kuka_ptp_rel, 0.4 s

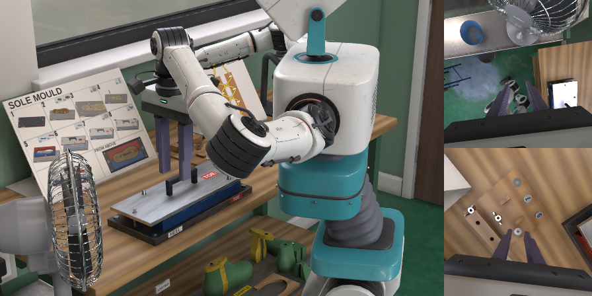R joints 97 58 -110 87 -85 76 7, 498 -375 49, 0 0 -100, -35 94 0, 34. L joints 145 74 -110 124 -59 108 -62, 300 320 288, 0 0 -100, 91 -42 0, 45. Torso joints 337. Base. Camera -152 1599 887, 25 -89 -38, -97 -26 -1

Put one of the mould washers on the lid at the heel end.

R: PTP_REL {A1 -2.64, A2 -0.64, A3 -0.29, A4 -0.88, A5 -0.96, A6 -3.09, A7 0.05}
